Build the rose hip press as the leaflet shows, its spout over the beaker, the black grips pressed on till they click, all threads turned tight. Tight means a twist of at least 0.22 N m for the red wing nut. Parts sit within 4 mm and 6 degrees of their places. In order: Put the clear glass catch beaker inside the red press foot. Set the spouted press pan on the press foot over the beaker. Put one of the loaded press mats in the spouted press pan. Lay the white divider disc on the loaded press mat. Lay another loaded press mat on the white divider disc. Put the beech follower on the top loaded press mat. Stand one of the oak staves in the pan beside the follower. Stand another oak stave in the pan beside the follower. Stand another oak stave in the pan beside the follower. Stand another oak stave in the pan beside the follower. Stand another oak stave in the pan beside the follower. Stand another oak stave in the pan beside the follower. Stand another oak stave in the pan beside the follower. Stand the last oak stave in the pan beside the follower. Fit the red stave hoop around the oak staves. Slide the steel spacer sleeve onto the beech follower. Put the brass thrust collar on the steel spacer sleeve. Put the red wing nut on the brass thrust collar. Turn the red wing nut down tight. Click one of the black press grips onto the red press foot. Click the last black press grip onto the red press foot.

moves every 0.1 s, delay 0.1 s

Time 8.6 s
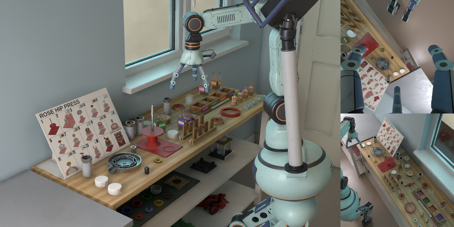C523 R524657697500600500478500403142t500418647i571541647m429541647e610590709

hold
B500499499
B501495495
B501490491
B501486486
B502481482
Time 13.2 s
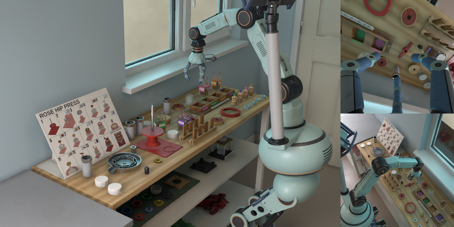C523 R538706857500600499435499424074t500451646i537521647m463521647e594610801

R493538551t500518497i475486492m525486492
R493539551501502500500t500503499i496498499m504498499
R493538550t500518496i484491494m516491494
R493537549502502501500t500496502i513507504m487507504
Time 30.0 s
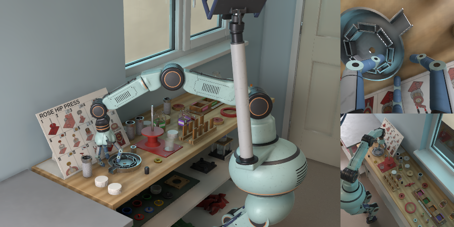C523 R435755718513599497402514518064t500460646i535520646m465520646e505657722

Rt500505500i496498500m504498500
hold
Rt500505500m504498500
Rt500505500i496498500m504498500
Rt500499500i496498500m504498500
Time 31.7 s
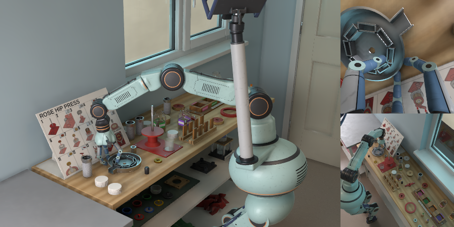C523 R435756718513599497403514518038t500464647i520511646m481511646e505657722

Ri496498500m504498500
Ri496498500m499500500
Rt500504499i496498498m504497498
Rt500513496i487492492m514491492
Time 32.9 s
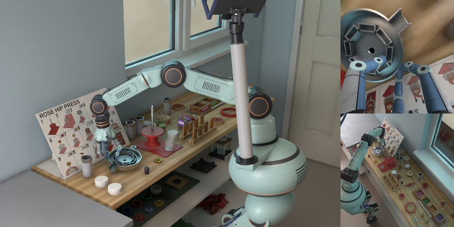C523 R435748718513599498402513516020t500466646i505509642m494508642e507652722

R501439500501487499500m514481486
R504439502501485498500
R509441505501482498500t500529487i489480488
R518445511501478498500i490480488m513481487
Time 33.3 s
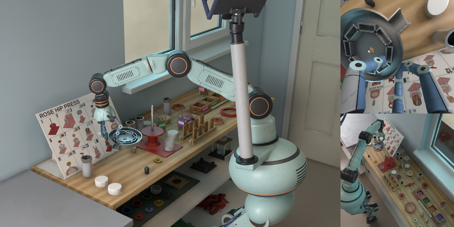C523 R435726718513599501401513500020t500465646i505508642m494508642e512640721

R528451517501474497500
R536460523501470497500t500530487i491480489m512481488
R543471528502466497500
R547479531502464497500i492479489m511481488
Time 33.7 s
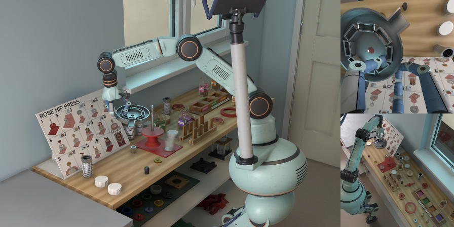C523 R446702726512599508410515459020t500465646i506508642m494507642e524622723

R548482532502463496500
R548488532502463496500t500531486i493479490m510481488
R546496531502465496500
R537505524502472496500i494479490m509480489
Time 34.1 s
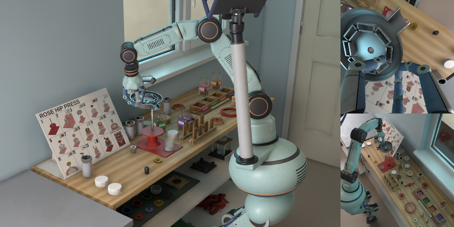C523 R467695740508598517446518418020t500464646i506508642m494507642e545605728

R523515515502480497500
R510516507502489498500i495478491m508480490
R503508502
Ri496479491m506480490
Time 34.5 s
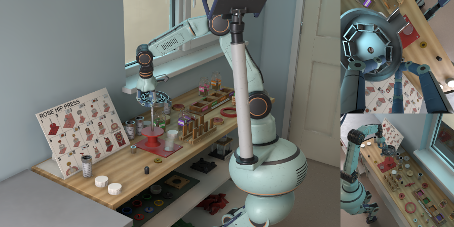C523 R478700748505598520475521405020t500464646i506507642m494507643e553600729

hold
R500498500501500499500
hold
Ri496480492m505479490
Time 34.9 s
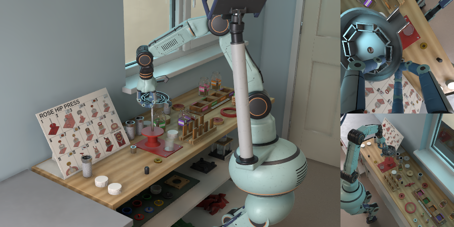C523 R478700748505598520476521405020t500464646i506507642m494506643e553600729

R498502499500502498500
R494506499497504496500
R493508500496504495500
R496507500
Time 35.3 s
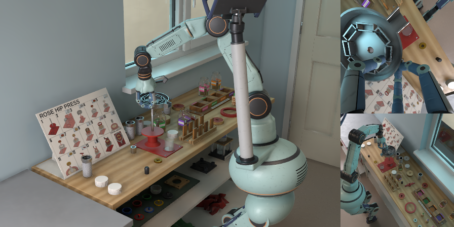C523 R478701747508598519474520406020t500464646i506507642m494506643e550602730

R500506499
R501506499
R500507500t500533485m504480491
R499507500
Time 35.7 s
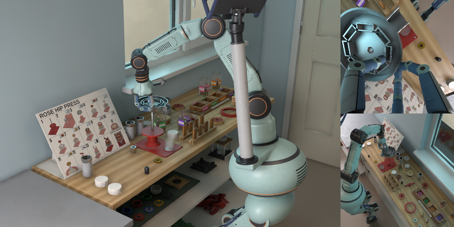C523 R477705747512598515472518406020t500464646i506507642m494506643e547604731

R500505500
hold
R500500500
hold
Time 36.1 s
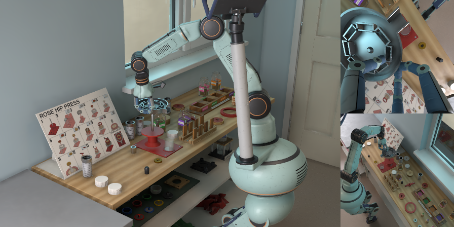C523 R476708747511598515472518406020t500464646i506507642m494506643e546605731

hold
R500512500
R500527500
R500536500
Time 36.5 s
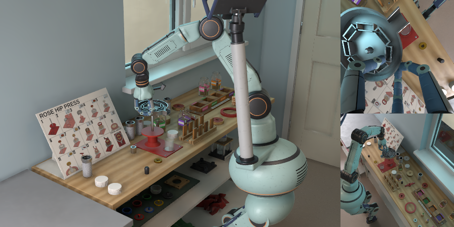C523 R476710747511598515472518406020t500464646i506507642m494506643e545605731

R500539500
R500540500
R500538500
R500532500
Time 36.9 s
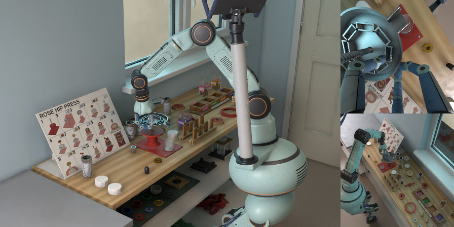C523 R476729747512598515472518406020t500464646i506507642m494506643e537611732

R500522501
R500511500
R500502500
hold
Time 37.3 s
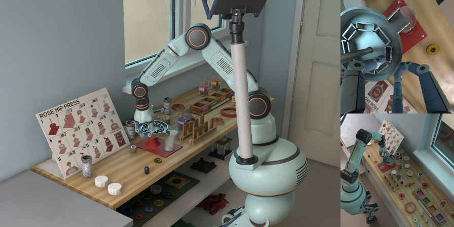C523 R476737747512598516472518406020t500463646i506507642m494506643e532616733

hold
R500499500
Ri497480493
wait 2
R500499500
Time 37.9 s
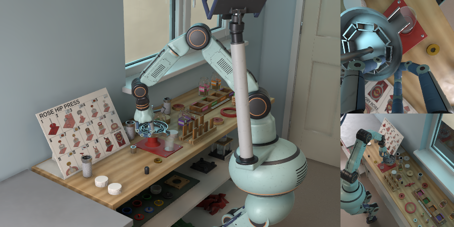C523 R477737747512598515472518406020t500463646i506507642m494506643e532616733

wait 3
R500500500500500500500t500524491i495490495m504486494
Rt500507498i500496499m501496499
Rt500499500i502501500m498501500
Rt500497500i504502500m496501500
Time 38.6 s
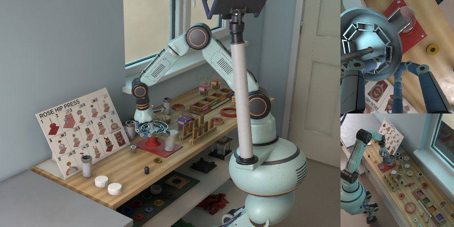C523 R477737747511598515472517406021t500463646i506507642m493506643e532615733

Rt500495500i507504501m493503501
Rt500488500i524512503m474513503
Ri523511504m474513503
Rt500497500m481510502
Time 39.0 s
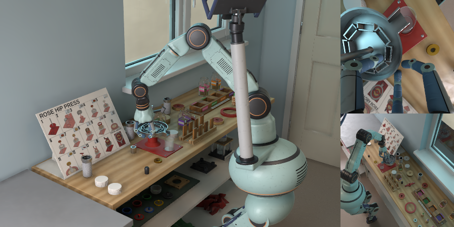C523 R477737747512598515472518406047t500454647i520513645m479513645e532615733

R500498500t500505500i509504501m493504501
R499491499t500509500
R497483496t500508500
R495479488
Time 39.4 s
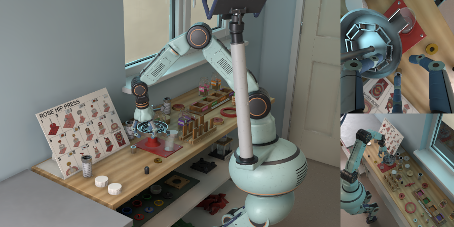C523 R476735747512598515472518406064t500457647i533519646m467520647e533615733

R494481484i501500500
R496489489m499500500
hold
R499500500
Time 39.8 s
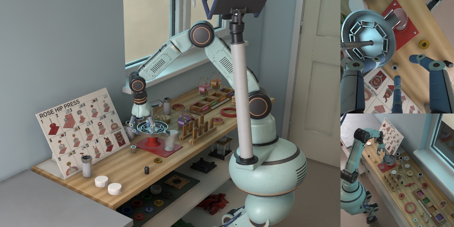C523 R474728742512598515472518406062t500460647i533519646m466520647e535612730

hold
R500497499t500493500i507504500m494503500
R500484500500501500500t500487500i512507500m489506500
R500469500500502501500
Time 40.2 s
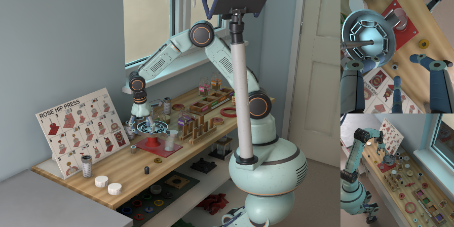C523 R474728742512598515472518406065t500459647i534520646m465520647e535612730

R501456500500502501500i507504500
R502446501500503500500
R504442503499503500500
R509444508499504501500
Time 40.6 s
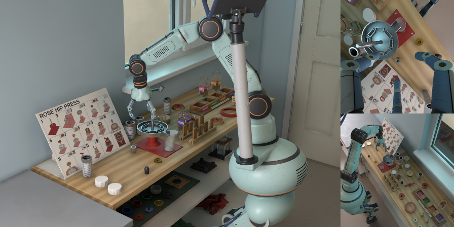C523 R474709742511598515469518407087t500448647i545526646m456526647e544606729

R521458520500505501500
R532474531499506501500
R538494537499506501500
R540510539499506501500
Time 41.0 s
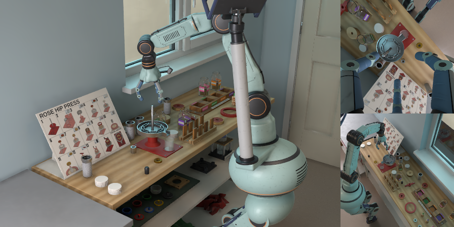C523 R483691750510599513462515409088t500448647i545526646m455526647e558598731

R541518540499507502500
R541520540500507502500
R541520539500506501500
R541521539499507501500
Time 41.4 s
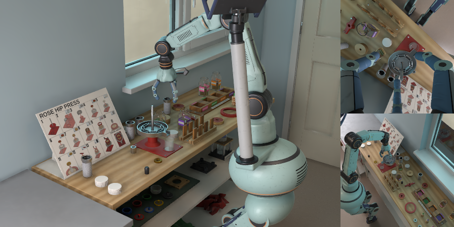C523 R503698770507599510451512414088t500448647i545526646m455526647e568595733

R541521539499507501500
R541521540500506501500
R540521540500506501500
R540521540499507502500
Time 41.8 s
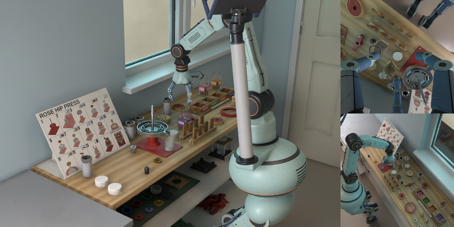C523 R521707788506600507442509419088t500448647i545526646m455526647e571594736

R540520539499507501500
R541520539500507501500
R541521540500506501500
R540521540499506501500
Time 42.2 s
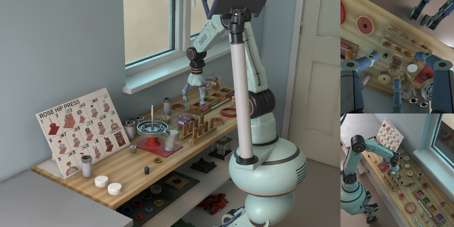C523 R539716805504600505434506425088t500448647i545526646m455526647e571597744

R540521540499506501500
R540523540499506501500
R538527537499507501500
R534533534499506501500
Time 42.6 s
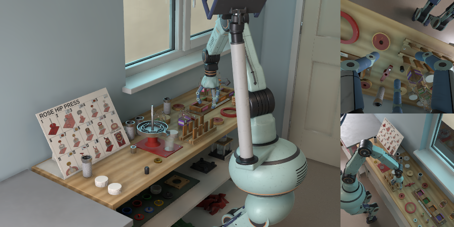C523 R557726822502600501427502432088t500448647i545526646m455526647e572602759

R528540528500505501500
R520544520500504501500
R510538511500503501500
R504528504500502500500
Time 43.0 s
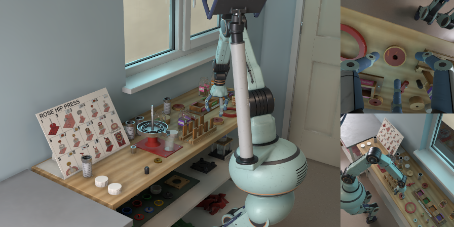C523 R568744833500600500422500437088t500448647i545526646m455526647e574613776

R501514501
hold
R499500500
hold
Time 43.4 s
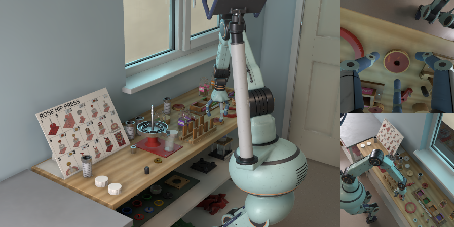C523 R568749834500600500421500438088t500448647i545526646m455526647e573617781

hold
R500501500
R498508502
R497515503
R497516502
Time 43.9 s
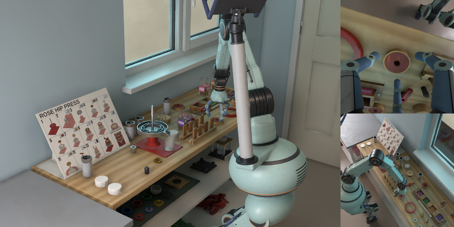C523 R568750834500600500421500438088t500448647i545526646m455526647e573618782

R499513501
R500507500
hold
R500500500
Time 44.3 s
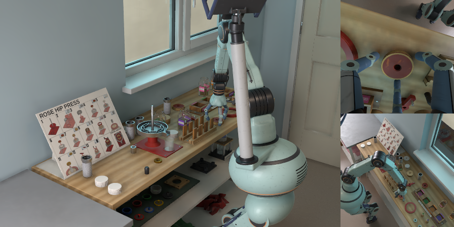C523 R567756835500600500421500438088t500448647i545526646m455526647e572622785

hold
Rt500505500i496497500m504498500
hold
Rt500505500i496497500m504498500
Rt500505500i496498500m504497500
Rt500505500i495498500m504497500
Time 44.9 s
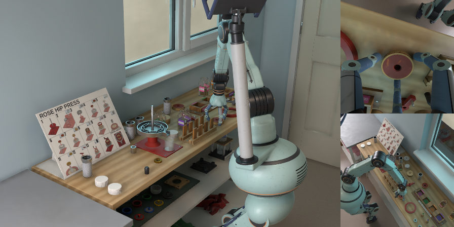C523 R567756835500600500421500438081t500452647i542524646m458524647e572622785

Rt500505500i496498500m504497500
Rt500505500i496498500m505498500
Rt500505500i496497500m505498500
Rt500501500i496498500m501500500
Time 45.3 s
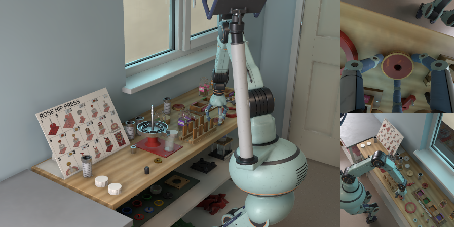C523 R567756835500600500421500438071t500457647i538522646m462522647e572622785

Rt500503499m504497499
Rt500507498i492495498m509494498
Rt500510498i488493498m513492497
R500498500i488493497
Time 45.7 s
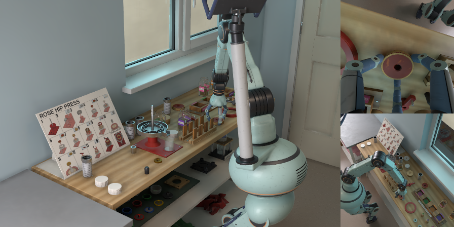C523 R567756835500600500421500438068t500459647i537521647m463521647e572622785

R500488500
R498474498500499500500
R492461493500497500500
R484453487500496500500
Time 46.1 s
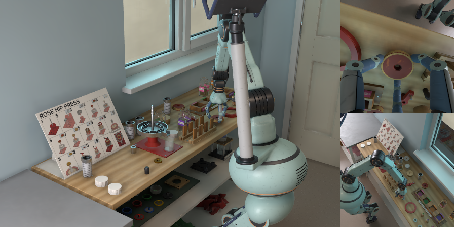C523 R567750835500600500422500438067t500459647i536521646m464521647e573618781

R473453478500495500500
R465460471499494500500
R459468467499493500500
R456474465499493500500
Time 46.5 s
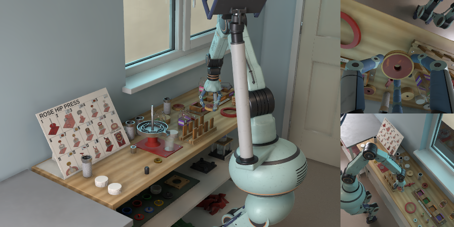C523 R556731826500600501426500432066t500459647i536521646m464521647e571606766

R454476464500493500500
R454478463499493500500
R454478463499492500500
R455478464499492501500
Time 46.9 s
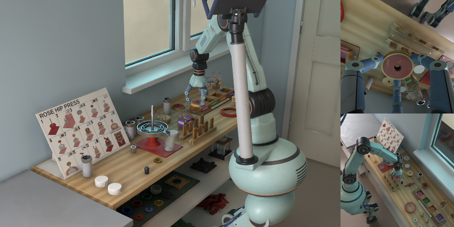C523 R536720809501600501434501425066t500459647i536521646m464521647e568600752

R454477464499493501500
R454477464499493500500
R453477463499493500500
R453477463500493501500
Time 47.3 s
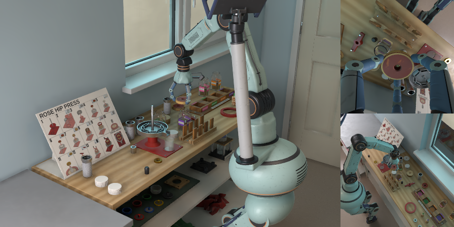C523 R516709793501600500443501418066t500459647i536521646m464521647e567597742

R454478463500493501500
R454479464499493501500
R454485464499493501500
R456493466499493500500
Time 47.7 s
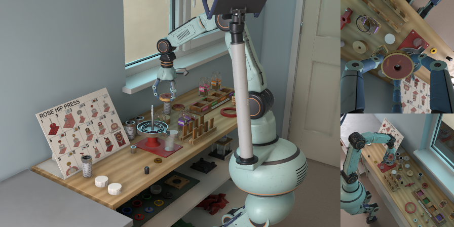C523 R496699777500600501452501412066t500459647i536521646m464521647e564597738

R469506476499495500500
R483517487499497501500
R493513495
R498504498
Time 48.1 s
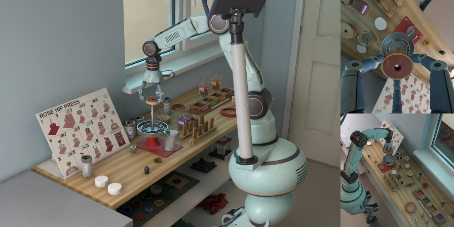C523 R483700766501600501459501409066t500459647i536521646m464521647e556601737

hold
hold
R499503501
R498506501
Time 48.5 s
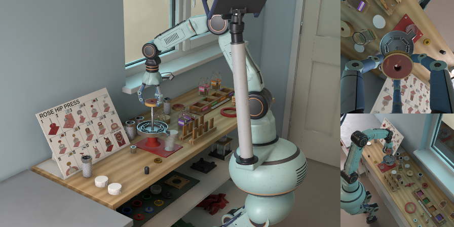C523 R482702765500600500460500409066t500459647i536521646m464521647e555601738

R498507500
R500507500
R501507500
R500510500
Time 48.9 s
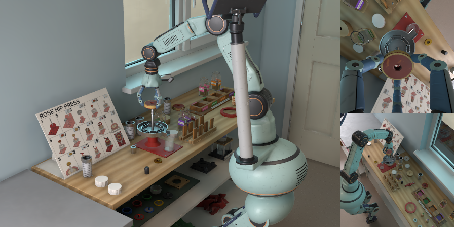C523 R481705765500600500460500409066t500459647i536521646m464521647e554602738

R499520500
R500531500
R500538500
R500541500
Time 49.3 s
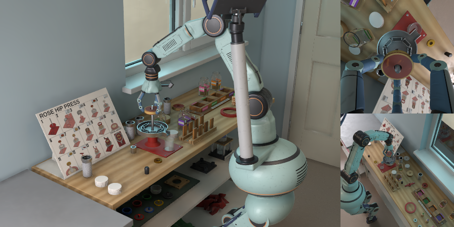C523 R481714765500600500460500409066t500459647i536521646m464521647e550604740

R500536500
R500526500
R500514500
hold
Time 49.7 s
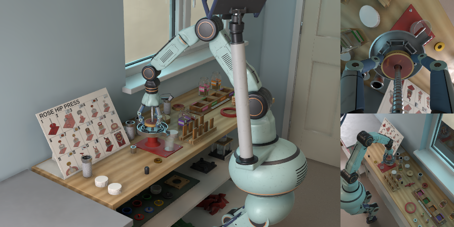C523 R481729765500600500460500409066t500459647i536521646m464521647e543609743

hold
Rt500507499i492496498m509495498
R500500500t500502500i497498500m503498500
Rt500499500i501500500m499501500
Rt500497500i503502500m497502500
Rt500495500i504503500m496502500
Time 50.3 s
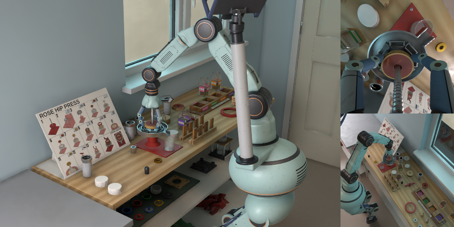C523 R481730765500600500460500409069t500458647i537521647m462521647e543610743

Rt500489500i509505500m491505500
Rt500491500i507504500m493504500
hold
Rt500499500
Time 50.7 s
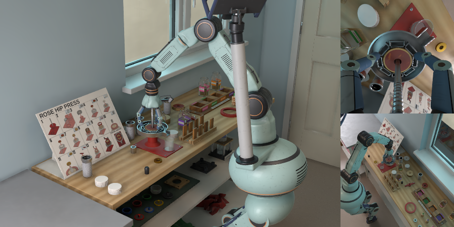C523 R481730765500600500460500409087t500448647i545526647m455526647e543610743

hold
R500498500
R500485500
R500469500
R500454500
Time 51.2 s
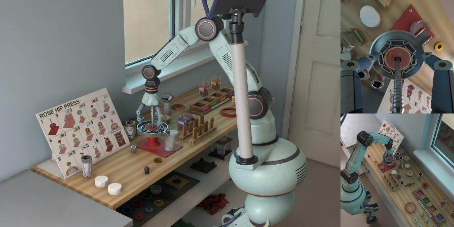C523 R481726765500600500460500409089t500448647i545526647m454526647e544609742

R498444502
R490447511
R481458521500501499500
R471488531500502499500
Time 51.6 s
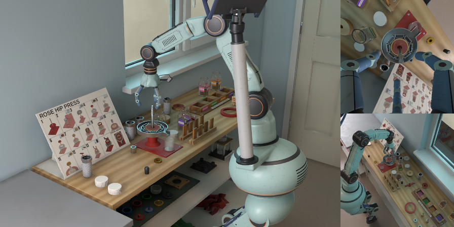C523 R478703768500600500459500409089t500448647i545526647m454526647e552603739

R464516538500502500500
R463533540
R464539539500501500500
R465541538500502501500
